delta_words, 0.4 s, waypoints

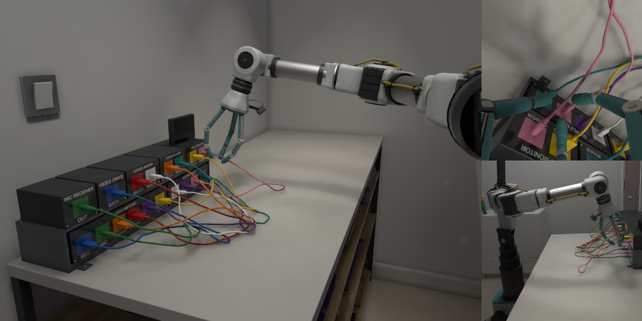R -69 281 1129, -33 95 -1, -22 -9 -97, 32, tips 0 -22 199, 19 11 199, -19 11 199. Base. Camera 393, 0 25 97, 100 1 0

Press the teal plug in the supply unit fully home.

R left 3 down 43 away 4 tipaway 0 close 32t500512497i485492495m514491495 B500500500
